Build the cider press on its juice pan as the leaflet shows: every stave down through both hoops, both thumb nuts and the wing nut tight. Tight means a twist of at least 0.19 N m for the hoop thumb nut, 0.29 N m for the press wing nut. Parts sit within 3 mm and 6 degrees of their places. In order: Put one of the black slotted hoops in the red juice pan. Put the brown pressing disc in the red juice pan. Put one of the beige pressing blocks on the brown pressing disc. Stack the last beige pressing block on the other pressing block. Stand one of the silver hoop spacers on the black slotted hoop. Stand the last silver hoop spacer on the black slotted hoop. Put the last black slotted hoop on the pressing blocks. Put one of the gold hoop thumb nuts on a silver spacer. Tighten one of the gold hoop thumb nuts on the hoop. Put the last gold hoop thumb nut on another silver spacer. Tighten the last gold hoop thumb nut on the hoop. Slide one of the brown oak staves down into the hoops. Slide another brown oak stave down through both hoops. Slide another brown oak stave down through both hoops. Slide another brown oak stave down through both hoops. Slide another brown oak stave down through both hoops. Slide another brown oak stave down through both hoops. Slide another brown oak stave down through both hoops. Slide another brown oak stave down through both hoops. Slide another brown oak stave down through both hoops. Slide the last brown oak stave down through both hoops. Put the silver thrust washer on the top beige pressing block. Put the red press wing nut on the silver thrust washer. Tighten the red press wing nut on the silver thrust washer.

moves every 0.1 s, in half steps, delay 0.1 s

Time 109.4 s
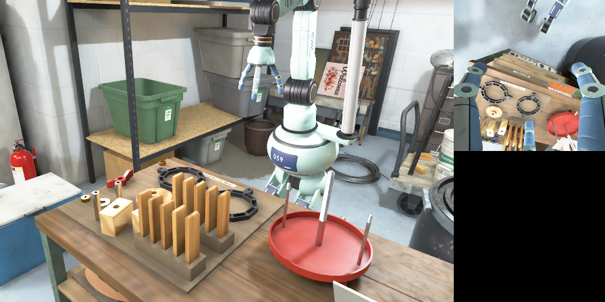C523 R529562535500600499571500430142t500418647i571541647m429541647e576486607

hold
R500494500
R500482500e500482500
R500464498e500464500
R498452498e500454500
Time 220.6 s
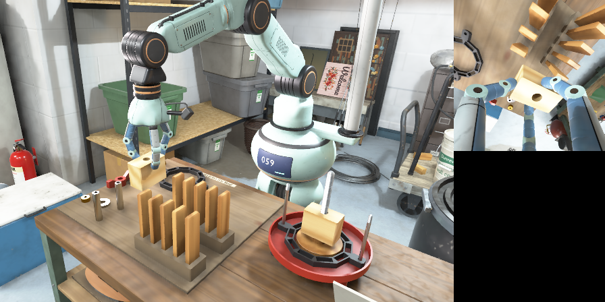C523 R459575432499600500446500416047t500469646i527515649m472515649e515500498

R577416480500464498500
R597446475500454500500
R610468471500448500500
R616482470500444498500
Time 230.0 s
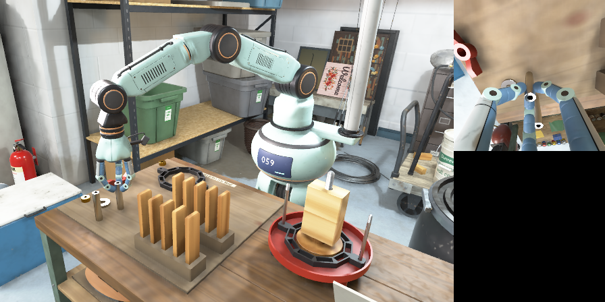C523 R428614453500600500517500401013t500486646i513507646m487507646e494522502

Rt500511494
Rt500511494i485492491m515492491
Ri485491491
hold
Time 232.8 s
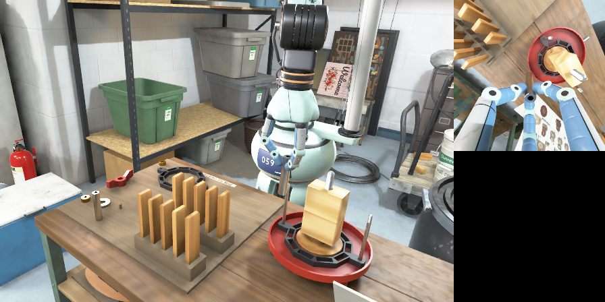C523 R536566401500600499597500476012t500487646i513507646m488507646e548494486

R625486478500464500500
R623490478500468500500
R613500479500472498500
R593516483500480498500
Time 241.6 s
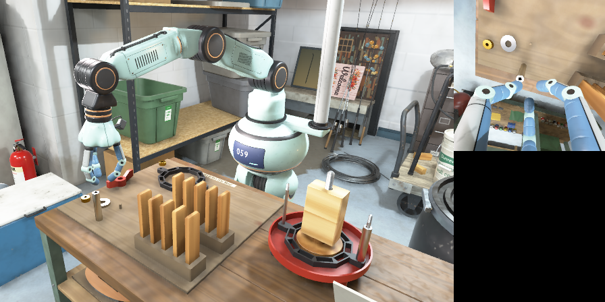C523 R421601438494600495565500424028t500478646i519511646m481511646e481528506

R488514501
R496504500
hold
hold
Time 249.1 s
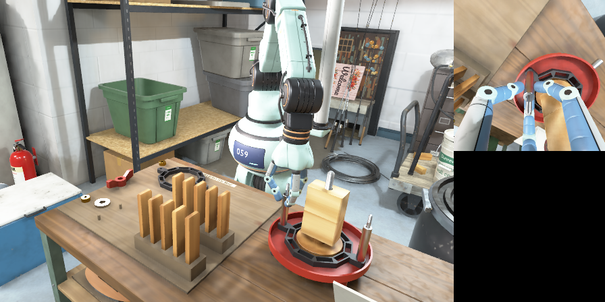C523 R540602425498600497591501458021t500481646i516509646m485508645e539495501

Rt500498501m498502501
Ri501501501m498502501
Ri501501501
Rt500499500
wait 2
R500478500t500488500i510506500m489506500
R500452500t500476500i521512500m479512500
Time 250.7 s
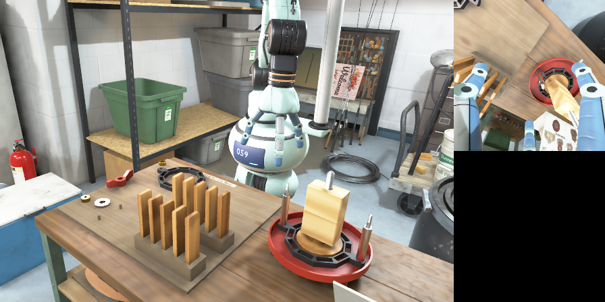C523 R527573441498600497584500446142t500418647i571541647m429541646e533476524

R426540588502522500500
R426544584502522500500
R426548582502522500500
R426552580502522500500
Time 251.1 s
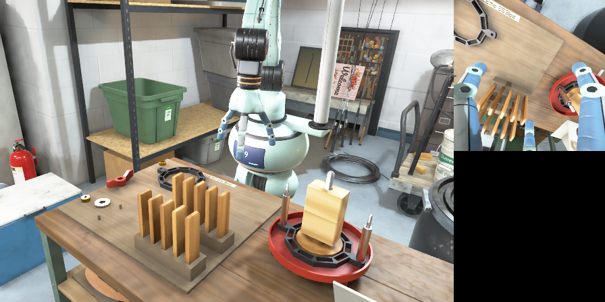C523 R510582460499600497574499433142t500418646i571541647m429541646e527472533

R424558576502522500500
R424560570502520500500
R427566569502520500500
R427568567502520500500
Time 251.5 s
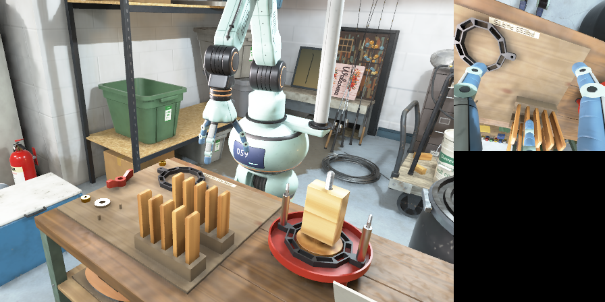C523 R495594475499600498563499423142t500418646i571541647m429541646e521473534

R425568564502518500500
R425568562502518500500
R429566561502518500500
R435560553500516502500
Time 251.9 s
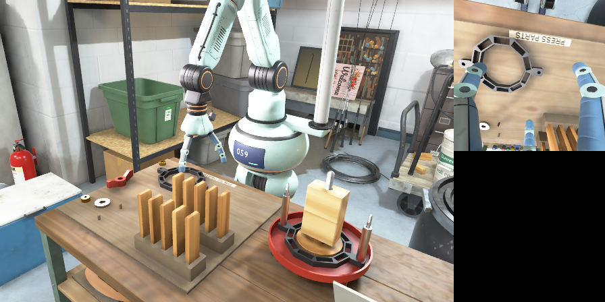C523 R476611490501600500550499413142t500418646i571541647m429541646e506479531

R450546540500512502500
R469530527502508502500
R485514513502504502500
R496504504
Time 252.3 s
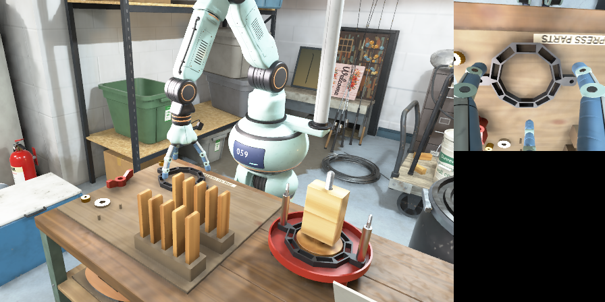C523 R467619498500600500543500410142t500418646i571541647m429541646e499483530

hold
hold
Rt500493497i506504496m494503497
Rt500490495i507504496m491505495
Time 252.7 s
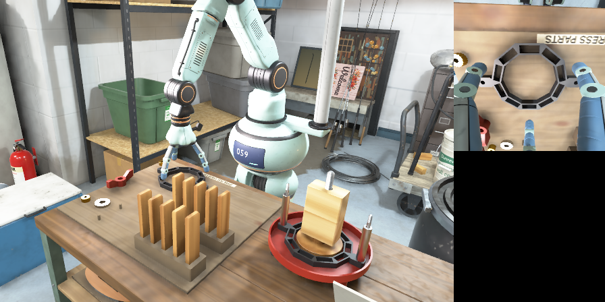C523 R466620498500600500543500410142t500418646i571541647m429541646e499483530

Rt500491495i507504496
Rt500494497i506503497m494503497
hold
hold
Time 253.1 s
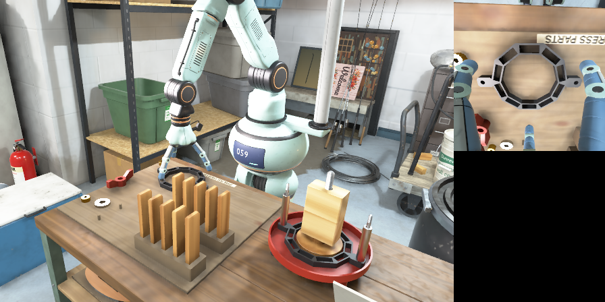C523 R466620498500600500543500410142t500406641i581546642m419547641e499483530

hold
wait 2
R500522498
R500544498
R498548498500502498500
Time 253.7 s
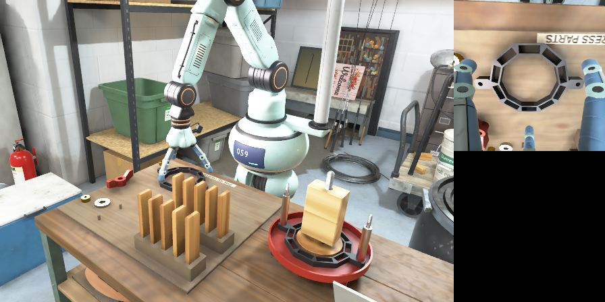C523 R466625498500600500543500410142t500406641i581547641m419547641e497486528

R498540498
R500522500498500500500
hold
hold
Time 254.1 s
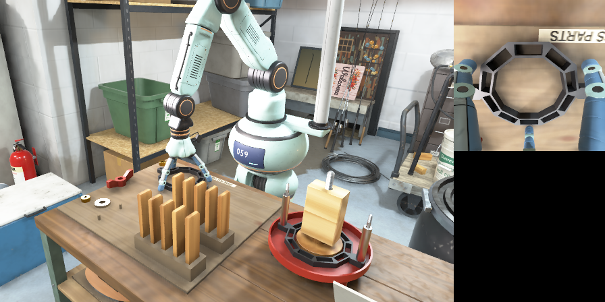C523 R466630498501600500542499409142t500406641i581547641m419547641e494490525

R500500500
Rt500513505i485491505m515491505
Rt500522506i483490506m517490506
Rt500518507i482490508m518490508
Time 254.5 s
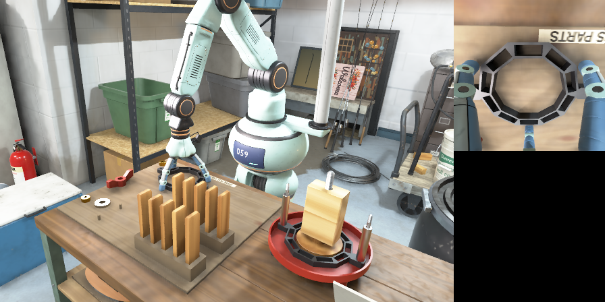C523 R466630498500600499542499409142t500416644i572542645m429541645e494490525

Rt500524507i470482508m528484508
Rt500536508i453470506m546473506
Rt500539506i450468504m549472504
hold
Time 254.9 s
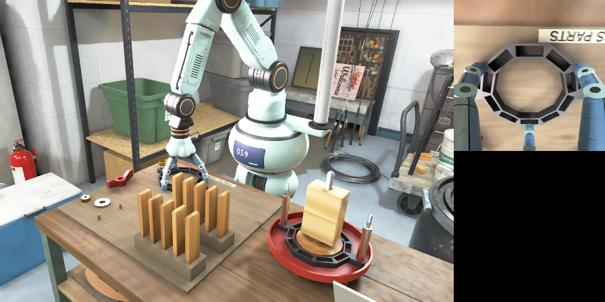C523 R466630498500600500542500409142t500417646i571543646m431540647e494490525

Ri452468504m547472503
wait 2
R502482500
R504458498
R510438490
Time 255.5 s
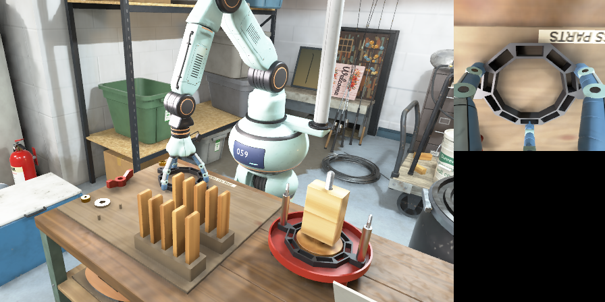C523 R466627498500600500542500409142t500418646i571543646m431541647e496487527

R521428481i452467504m547473504
R540428460
R559434443500502500500
R571440431
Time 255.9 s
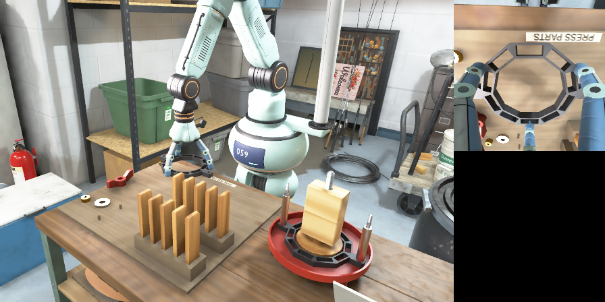C523 R471614493500600499542499409142t500417646i571542646m431541647e504480531

R578444426500502500500
R578446424i451466504m546473503
R580446422500502498500
R580446422500502498500
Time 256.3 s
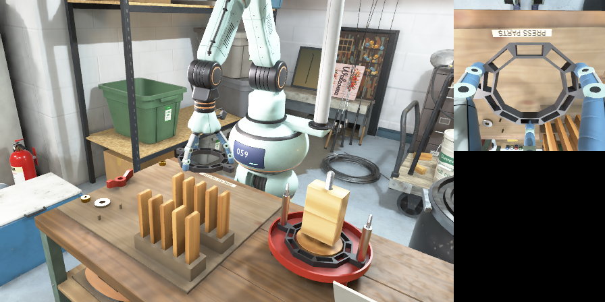C523 R490600476499600500540500408142t500417646i572542646m432541647e519475530

R580446422500502498500
R578446422
R578446422500502498500
R578448422
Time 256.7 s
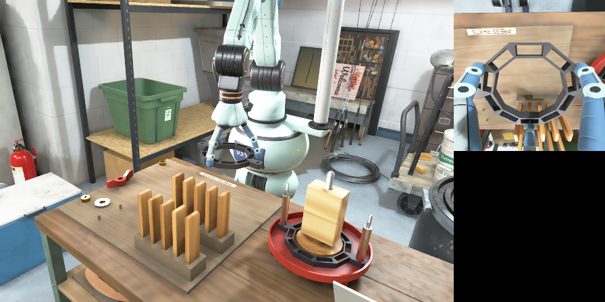C523 R506589461500600500539500408142t500417646i572542646m432541647e525475528

R580446422498502500500
R580446424498502500500
R580446422t501538506i451465504m545473504
R578450424500502498500
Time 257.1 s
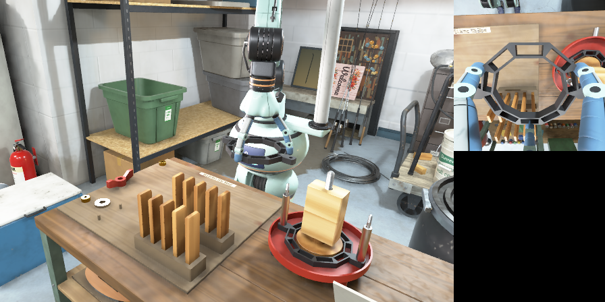C523 R526576443500600500537500407142t500417646i572542646m432541647e534478520

R580452422
R582468418498502500500
R582488416498502500500
R574520422t501539506i450465503m544473503
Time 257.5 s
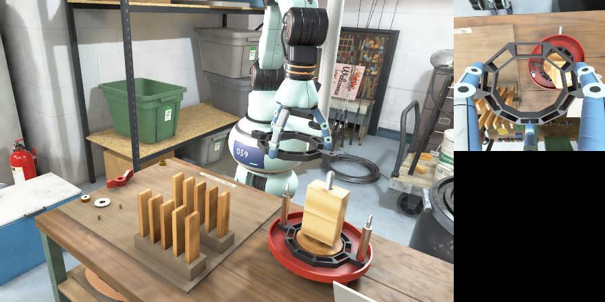C523 R542567428500600500536500407142t500417646i572541646m432541647e539485512

R559548431t501539506
R545566446t501539506m543473504
R528570463t501539506
R515558477t501539506
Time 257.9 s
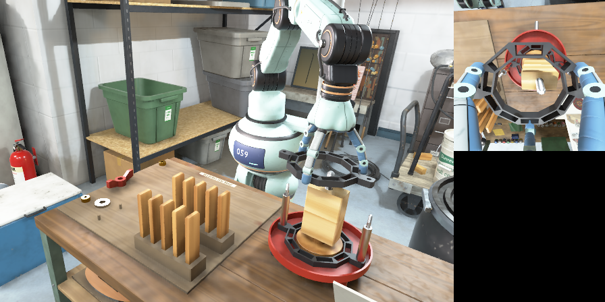C523 R556576413500600501535501406142t500417646i572541646m432540647e546500498

R507542484498502500500t501539506i449465503
R502522494t502539506m542474504
Rt502539506
Rt502539506
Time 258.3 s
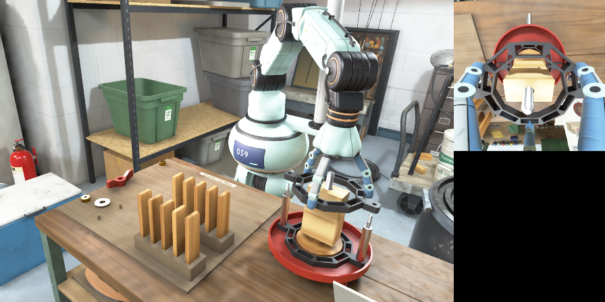C523 R559586409500600500535500406142t500417646i572541646m432540647e548506493

R500498500t502539506
R500500500t502539506
R500510502500500498500t502539506m541474504
R498518502t502539506
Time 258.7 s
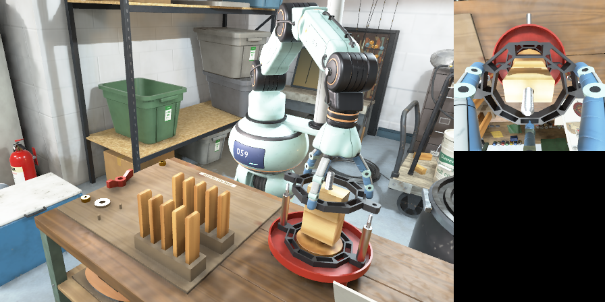C523 R559586409500600500535500406142t500417646i572541646m432540647e548506494

R498518502t502539506i449464503
R500516500t502539506
R500510500t502539506
Rt502539506m540475504
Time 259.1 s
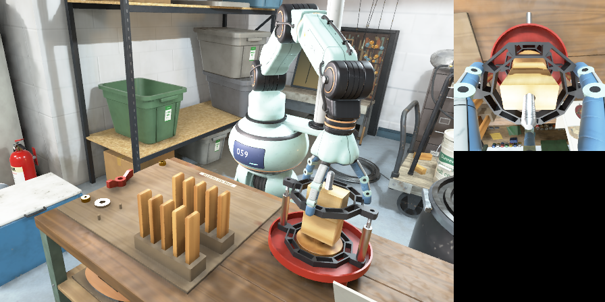C523 R559590409501600500535500406142t500417646i572541646m431540647e547507493

Rt502539506
Rt502539506i448464503
R500502500t502539506
R500512500498500500500t502539506
R500524502t502539506
R500526500t502539506m539475504
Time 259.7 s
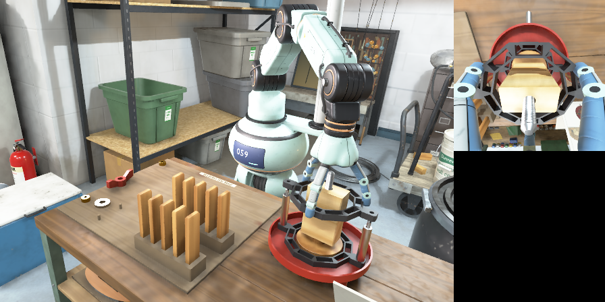C523 R559591409501600499535499406142t500417646i571541646m431540647e547507493

R500522500t502539506
R500512500t502539506
Rt502539506
Rt502539506i448463502m539476504
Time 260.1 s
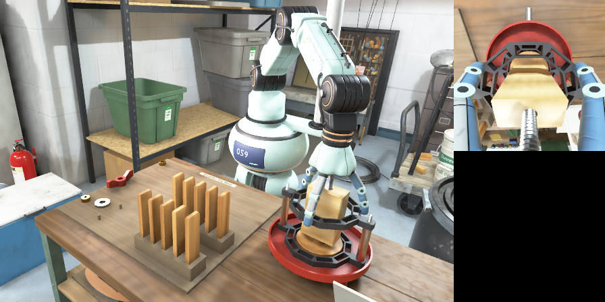C523 R559596409501600499535499406142t500416645i571541646m431539647e547508492

Rt502539506
Rt501510504i473480507m511493504
Rt500483491i514508491m486508493
Rt500481489i517510490m483511490
Rt500479486i517511489m483512489
R500502502t500497498i507505496m494504496
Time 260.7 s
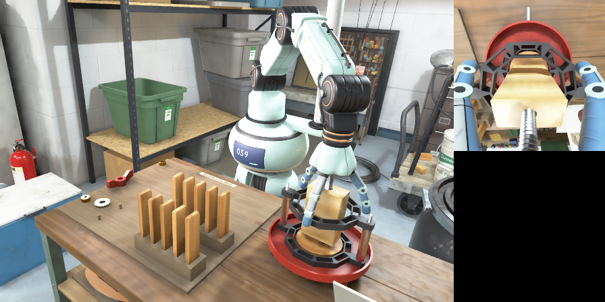C523 R559596409501600499535499406142t500403639i579545642m421545643e547508492

R500502500t500508505i496498502m503498502
Rt500512508i493495505m506496504
Rt500509505i493496504m505497503
Rm503498502
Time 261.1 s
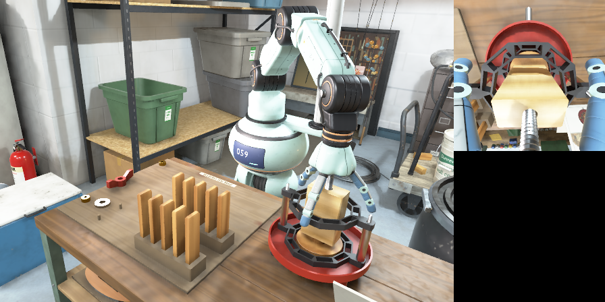C523 R559596409501600499535499406142t500405640i582547640m419547640e547508492

Rt500502501
hold
Ri500500501
hold
R500496500t500512505i486492505m514492505
R500476500t500521505i481489505m519489505
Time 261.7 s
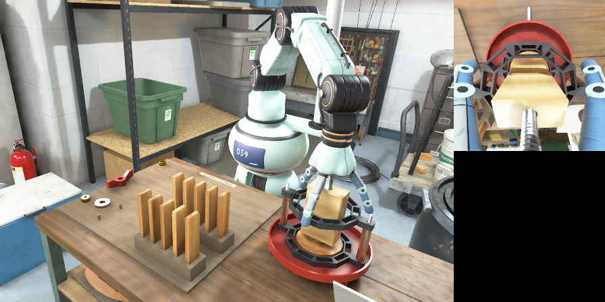C523 R559596410501600499535499406142t500409642i579546642m421545642e547508492

R500450500t500519504
R500418498t500506502i496497502m502499501
R498396500t500504502i491494503m508496502
R490392504500498502500t500504502i490494503m509495502
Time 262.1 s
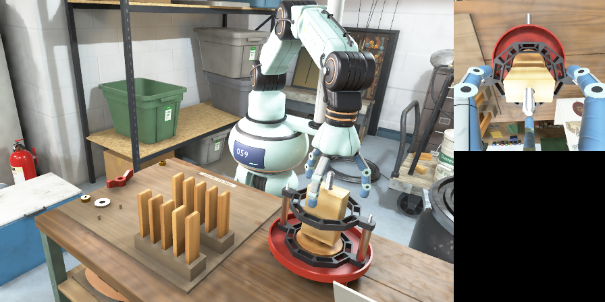C523 R559583409501600499535498406133t500426647i565538647m436537647e547505494

R476402509t500505499i491495499m508495499
R447434515502494500500t500506498i494497498m506496498
R421466524502490500500t500507498i495497498m506496498
R400498531502488500500t500508499i491495499m509495499
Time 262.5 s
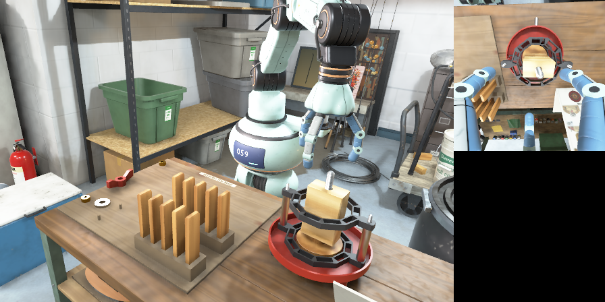C523 R550565412500600499538499408110t500433647i553531647m447530647e544499498

R390518537500488500500t500509500i490494500m511494500
R382526538500488500500t500509500i490494500m511494500
R382524538500488500500t500509500i490494500m511494500
R382526538500486500500t500508500i490494500m510494500
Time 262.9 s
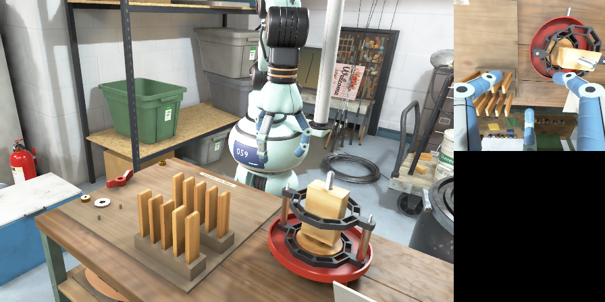C523 R525568419501600499546499411085t500444646i542525647m459524646e533492505

R384528538502486502500t500508500i490494500m510494500
R384528540502486502500t500511500i490494500m510494500
R384530540500488500500t500512500i490494500m510494500
R386532540500488500500t500512500i490494500m505497500
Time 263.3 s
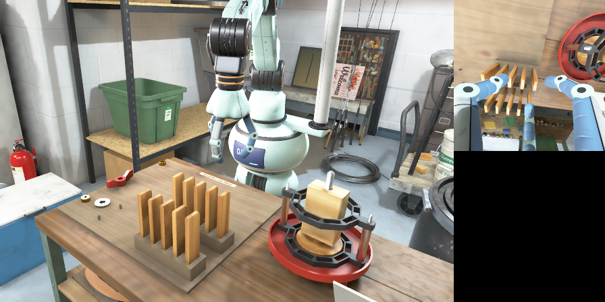C523 R496575429501600499556499417055t500458646i529517647m473516646e519490509

R388534541500488502500t500512500i496497500m504498500
R388536539500488502500t500512500i496498500m503498500
R388538541500486502500t500506499i490494497m510494497
R390540541500486502500t500516494i475486488m524486488
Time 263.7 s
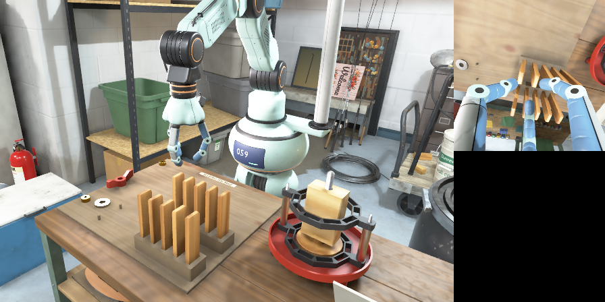C523 R471583437501600499565499424036t500472646i522512646m479512646e508493511

R390540541500488502500t500504499i496498498m504498499
R390544543500488500500t500511497i492496496m508495496
R390546543500488500500t500494503i514508506m487508506
R392546543500488502500
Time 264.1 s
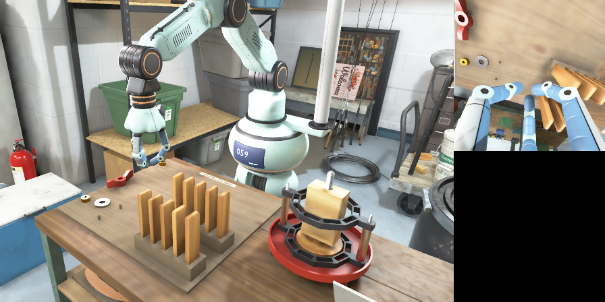C523 R446593446501600499572499430014t500481644i511507642m489506642e495501512

R394546543500488502500t500493503
R392546543500488502500
R394546541500488502500
R396550539500488502500
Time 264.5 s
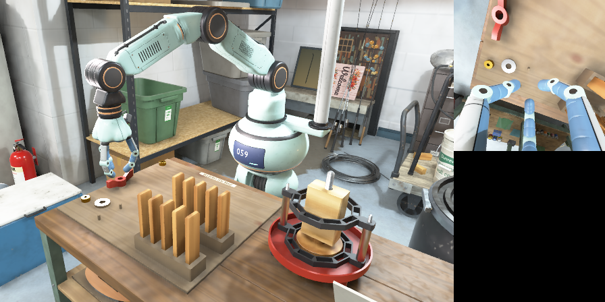C523 R423603455501600500578499437034t500474646i522513646m479513646e481515513

R404554533500490502500
R423554524500494502500
R439554517500496502500
R455546510
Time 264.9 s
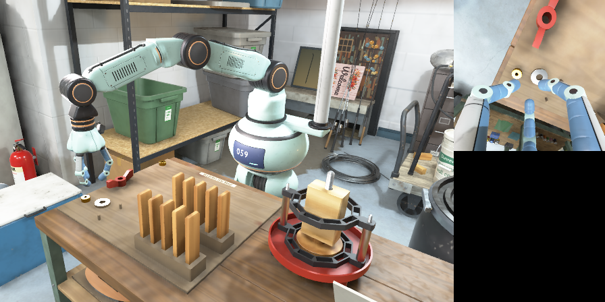C523 R405615461500600500581500442035t500474647i522513646m479513646e470535515

R468536506
R482520503
hold
hold
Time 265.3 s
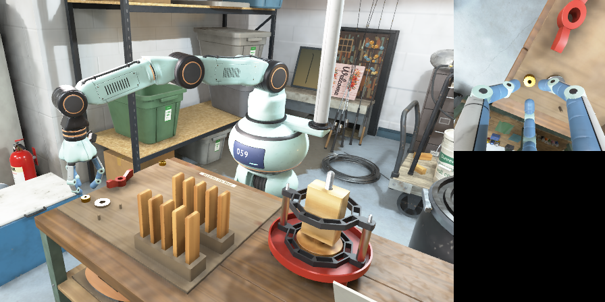C523 R400620462500600500582500442035t500474647i522513646m479513646e467545515

hold
R502522498
R502546498
R502552500
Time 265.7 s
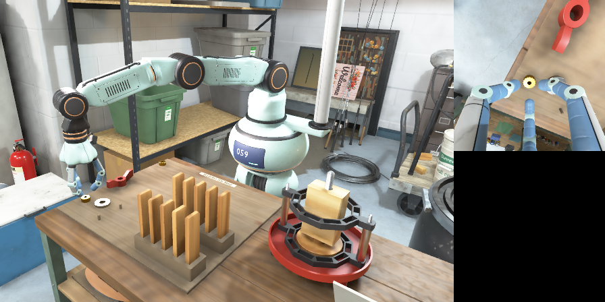C523 R400623461500600500581500442035t500474647i522513646m479513646e468545515

R500542500
R500524500
hold
Rm499500501
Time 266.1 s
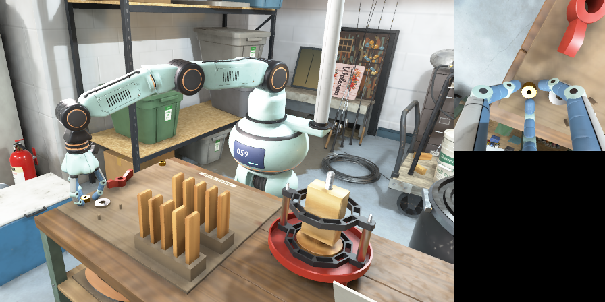C523 R400629461499600500581500442034t500475646i522513646m479513646e467550515

Ri500500501
Rt500505501i496498501m503497501
R500506500t500511501i491495501m509494501
R500502500t500512500i490494500m510494500
Rt500504498i494497498m505497498
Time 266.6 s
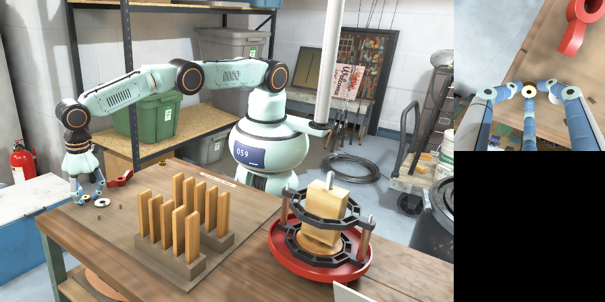C523 R400629461499600500581500442023t500481647i518510647m483510647e467549515

Rt500509495i487493493m512493493
Rt500515492i481489488m518490488
Ri481489489m519490489
Rm518491490
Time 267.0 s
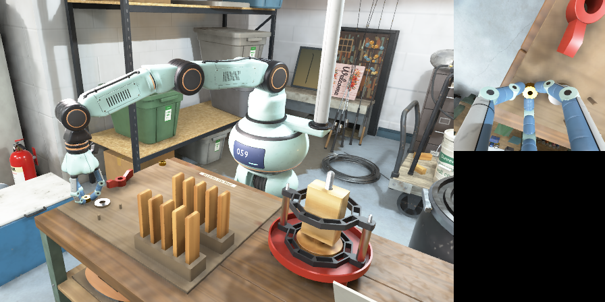C523 R401629461500600500581500442018t500484646i516509646m486508646e467549515

Rt500514493
R500498500
R502480498
R508460496500498500500
R524442495500490500500
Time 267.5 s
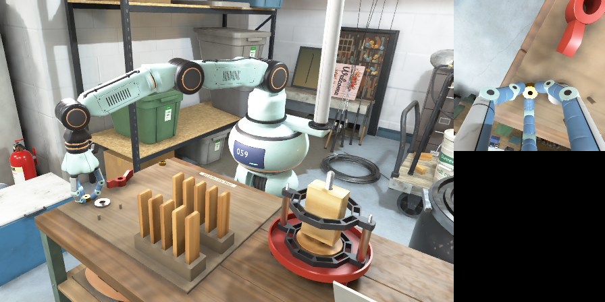C523 R401628461500600500581500442018t500484646i516509646m486508646e467548515

R544436492500482500500
R573438486500472500500
R597444481500462500500
R609450477500456498500i482488489m518492490
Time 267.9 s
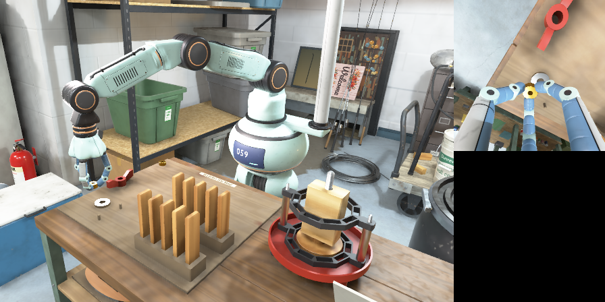C523 R413613459499600499590500457018t500484646i516509646m486508646e477520514

R609454477500456498500
R609454477500456498500
R609454477502456498500
R609456475502458498500
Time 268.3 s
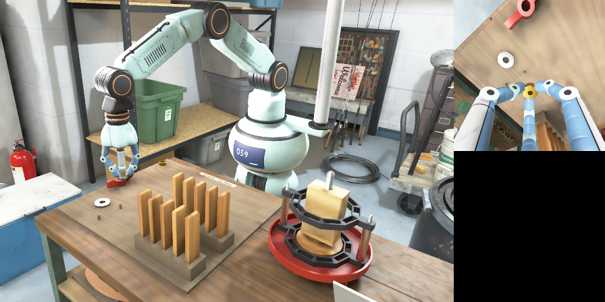C523 R435604455499600499599500485018t500484646i516509646m486508646e488505514

R609458473500458498500
R610458471500456498500
R608458469500456498500
R608460469500456498500
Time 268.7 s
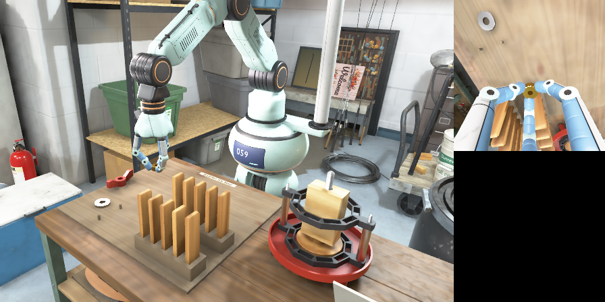C523 R462593449499600499597501522018t500484646i516509646m486508646e505491515

R608462469502456498500
R608464467502456498500
R610464463500454498500
R608464463500454498500
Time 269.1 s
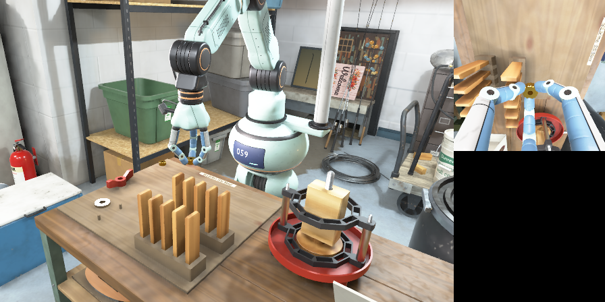C523 R483586443500600500586500550018t500484646i516509646m486508646e514487515

R608466465500456498500
R610468463500456498500
R610474461500458498500
R612490461500462498500
